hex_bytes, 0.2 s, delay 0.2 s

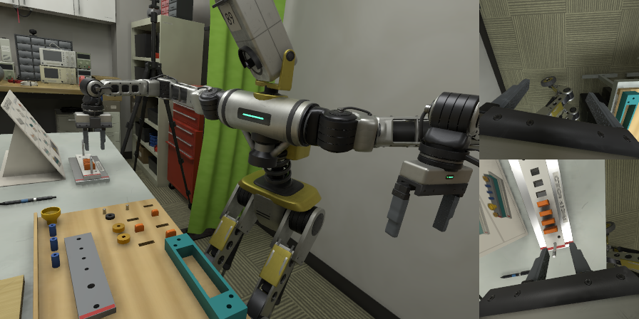R -495 315 984, 0 100 0, 83 0 56, 40. L 353 235 453, 0 100 0, -95 0 -32, 110. Base. Camera 441, 3 30 95, 99 -11 0

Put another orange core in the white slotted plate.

5B8873849800800800A37800800800800800800000800800800
